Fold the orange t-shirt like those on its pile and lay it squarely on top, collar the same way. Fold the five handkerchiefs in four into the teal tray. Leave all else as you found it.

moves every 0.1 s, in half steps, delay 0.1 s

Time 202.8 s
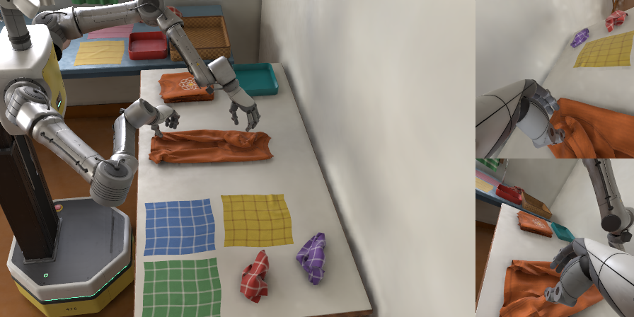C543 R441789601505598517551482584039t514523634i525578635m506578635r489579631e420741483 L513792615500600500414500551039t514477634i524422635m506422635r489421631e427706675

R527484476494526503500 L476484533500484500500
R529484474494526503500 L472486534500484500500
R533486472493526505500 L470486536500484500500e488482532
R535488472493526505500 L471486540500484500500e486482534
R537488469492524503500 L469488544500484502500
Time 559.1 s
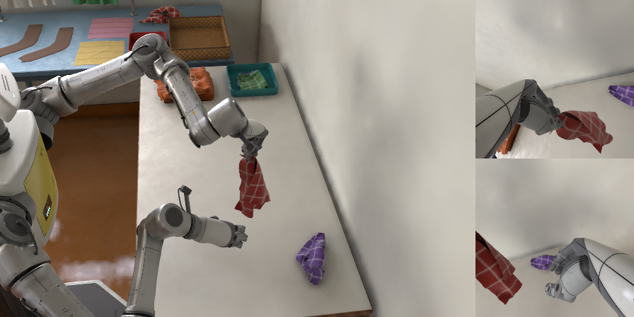C543 R504766466531572562590499456022t516533633i525570635m506573635r489572631e442765368 L517736508490599510430500429000t517458635i524448635m506451634r489449631e446683554

R496492533509518493500t500507498i500495499m500497499 Lt503473489
R496492533509518493500t500499500i501500500m500498500 Lt503473489
R496494533509516493500i500501500 Lt503473489
R498494532509516493500i500503501 Lt503473489
R498494532509518493500 Lt503473489
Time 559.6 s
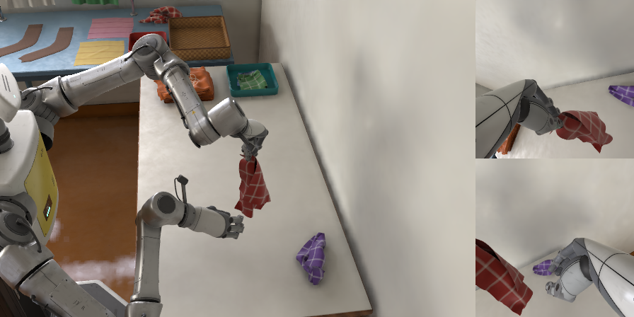C543 R505764473544564562582498443022t516532634i525570635m506571635r489571631e445771378 L517736508490599510430500429000t517458635i524448635m506451634r489449631e446683554

R496496533509518493500 Lt503473489
R496496533509518493500e512516551 Lt503473489
R498496532509518493500 Lt503473489
R498498531509518493500 Lt503473489
R498498531509518493500 Lt503473489
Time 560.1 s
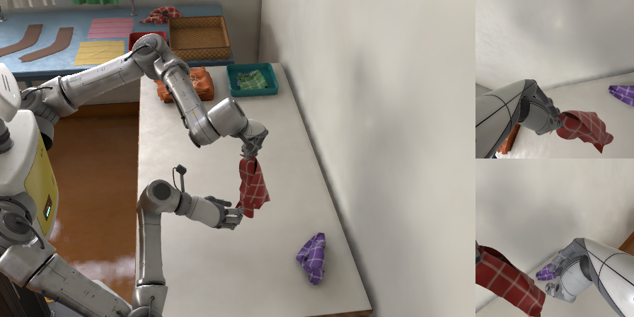C543 R505763482559556559571499430023t515531634i525571636m506571635r489571631e449776393 L517736508490599510430500429000t517458635i524448635m506451634r489449631e446683554

R498498532509516493500 Lt503473489
R498500532509516491500e495524559 Lt503473489
R502500532507518491500e486534566 Lt503473489
R506500530507516491500e482536567 Lt503473489
R505500524505514491500e484528552 Lt503473489
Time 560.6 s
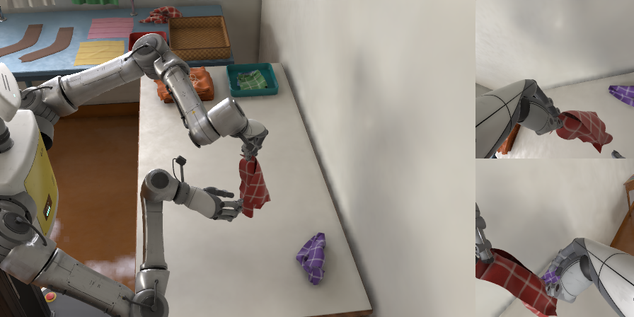C543 R507763490573546552558500418023t515531634i525571636m506571635r489571631e447785412 L517736508490599510430500429000t517458635i524448635m506451634r489449631e446683554

R504500518505510493500e488518536 Lt503473489
L498496500t503473489
Lt503473489
Lt503473489
Lt503473489
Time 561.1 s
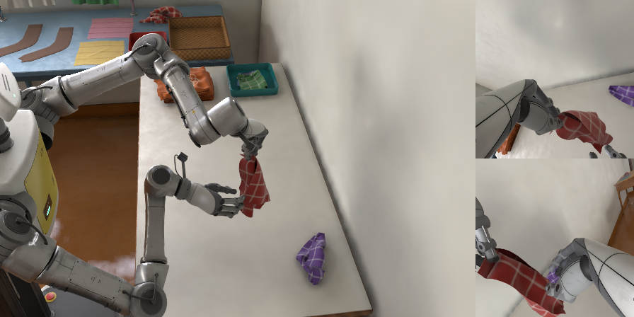C543 R508763492576542549554501416023t515531634i525571636m506571635r489571631e445787417 L518736508490599510430500429000t517458635i524448635m506451634r489449631e446683554

Lt503473489
Lt503473489
Lt503473489
R500500500 Lt503473489
Lt503473489
R498498498500502500500 Lt503473489
Lt503473489
Lt503473489
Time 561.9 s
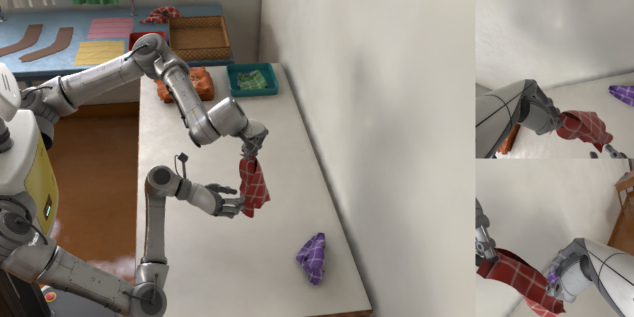C543 R508763492576542549554501416023t515531634i525571636m506571635r489571631e445787417 L518736508490599510430500429000t517458635i524448635m506451634r489449631e446683554

R500498502 Lt503473489
R504500501e493508505 Lt503473489
R510504503e489514509 Lt503473489
R516506502e489512509 Lt503473489
R518506502e491510509 Lt503473489
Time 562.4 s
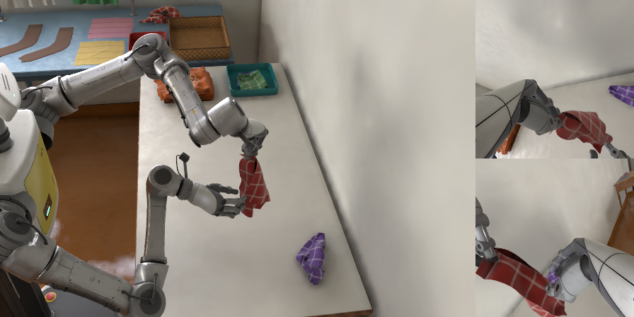C543 R510764493576542549554501416023t515531634i525571636m506571635r489571631e444789419 L518736508490599510430500429000t517458635i524448635m506451634r489449631e446683554

R517504504500500498500e491510509 Lt503473489
R517504504e491510509 Lt503473489
R518506502e491510511 Lt503473489
R516506502e495506509 Lt503473489
R510504503 Lt503473489
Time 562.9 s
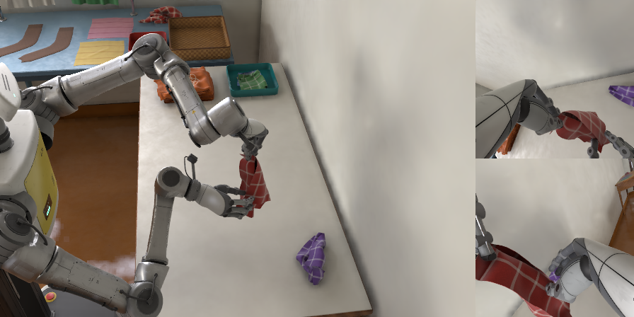C543 R515766494576542549554500416023t515531634i525571636m506571635r489571631e442791421 L518736508490599510430500429000t517458635i524448635m506451634r489449631e446683554

R504500501 Lt503473489
R500498500 Lt503473489
Lt503473489
Lt503473489
Lt503473489
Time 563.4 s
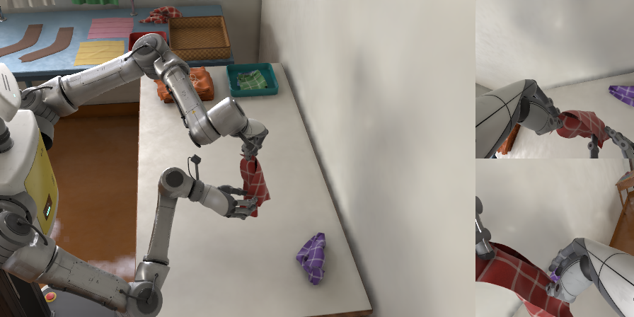C543 R517767494577542549554500416023t515531634i525571636m506571635r489571631e441791422 L518736508490599510430500429000t517458635i524448635m506451634r489449631e446683554

Lt503473489
Lt503473489
Lt503473489
Lt503473489
Lt503473489
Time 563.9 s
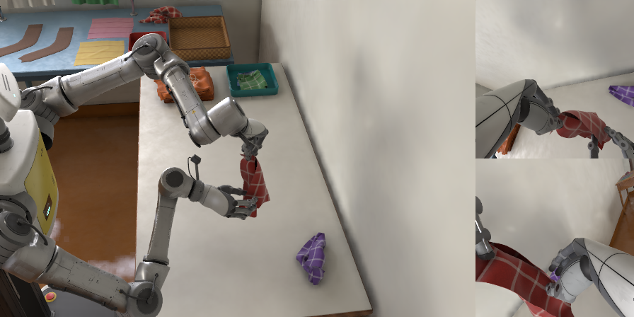C543 R517767494577542549554500416023t515531634i525571636m506571635r489571631e441791422 L518736508490599510430500429000t517458635i524448635m506451634r489449631e446683554

Lt503473489
Lt503473489
Lt503473489
Lt503473489
R500498500t500503501i500496500m500497500r500497500 Lt503473489
R502498500t501504501i500494500m500495500r500495500 Lt503473489
R502500500t501504500i500494500m500495500 Lt503473489
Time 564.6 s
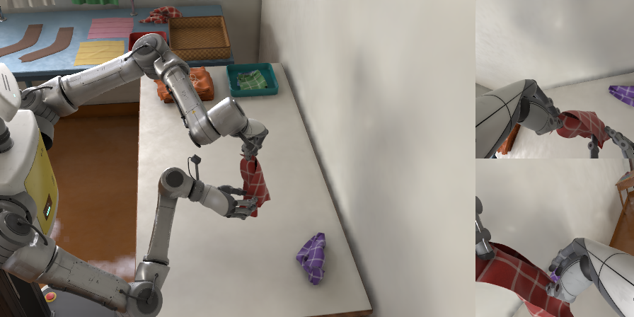C543 R517767494577542549554500416022t515531634i525570636m506570635r489570631e441791422 L518736508490599510430500429000t517458635i524448635m506451634r489449631e446683554

R502500498t501506500i500494500m500495500r500495500 Lt503473489
Rt501506500i500494500m500495500r500495500 Lt503473489
R500498500i500494500m500495500r500495500 Lt503473489
Rt501505500i500493500m500495500r500495500 Lt503473489
Rt501505500i500493500m500495500r500495500 Lt503473489
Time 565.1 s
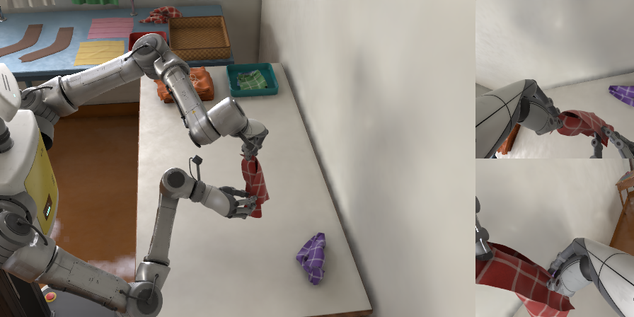C543 R518767494577542549554500416005t517540635i525560636m506562635r489562631e442791422 L518736508490599510430500429000t517458635i524448635m506451634r489449631e446683554

Rt501505500i500493499m500495500r500495500 Lt503473489
Rt501505500i500494498m500495500r500495500 Lt503473489
Rt501507500m500494500r500495500 Lt503473489
Rt501507499i499497499m500499499r500495500 Lt503473489
Rt502514495i497492497m500496497 Lt503473489
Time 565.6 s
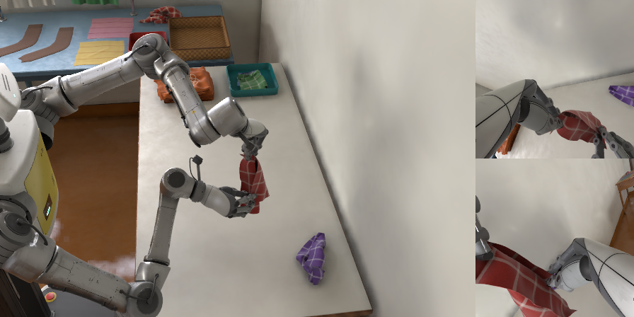C543 R518767494577542549554500416000t517542636i526555636m507556636r489555631e442791422 L518736508490599510430500429000t517458635i524448635m506451634r489449631e446683554

Rt503523491i496487495m499493496 Lt503473489
Rt504528488i495484493m499490496 Lt503473489
Rt503528488m499491496 Lt503473489
R498496498498498500500t503527489 L496498500t503473489
R496494497496494502500t503527489 L493498505500504500500t503473489
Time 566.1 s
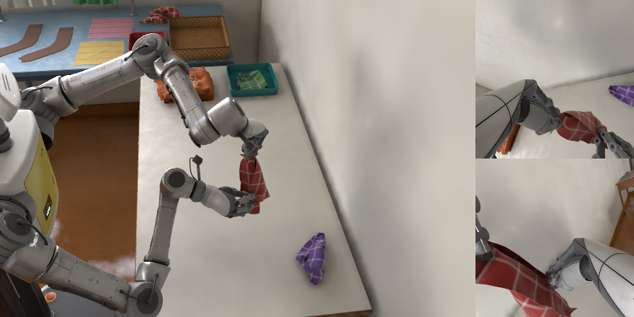C543 R518767494576542549554500416000t517545635i526554636m506555636r489551631e442791421 L518736508490599510430500429000t517458635i524448635m506451634r489449631e446683554

R493490493495490505500t503526489 L491498509500506500500t503473489
R493486491491486507500t503526489 L488500514498508500500t503473489
R493484491489484509500t503526489 L484500514498512500500t503473489
R491484491489482509500t503526489 L484498516498512500500t503473489
R491482491489482509500t503526489 L484498514498512498500t503473489
